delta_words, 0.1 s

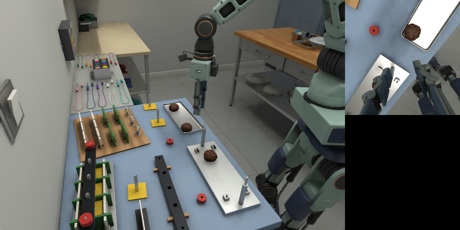R 101 427 744, -1 100 0, 37 0 93, 45. Base. Camera 586, 0 53 85, 100 -1 0

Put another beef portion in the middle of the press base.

R left 5 down 12 away 9 tipaway 0
